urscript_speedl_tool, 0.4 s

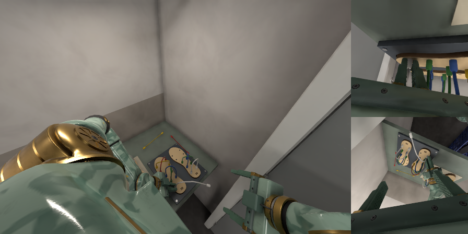R 175 402 136, -31 76 57, -37 46 -81, 100. L -8 672 244, 67 72 18, -24 -1 97, 11. Base. Head 46 39. Camera 708, 0 63 78, 100 0 0

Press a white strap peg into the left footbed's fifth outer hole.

speedl(in_tool([0.000, 0.000, 0.000, 0.00, 0.00, 0.00]), a=5) # right
rq_move(23) # right
speedl(in_tool([-0.008, 0.000, -0.009, 0.00, 0.01, 0.00]), a=5) # left
rq_move(195) # left
set_base([0.000, 0.000, 0.000])
set_head([0.00, 0.00])
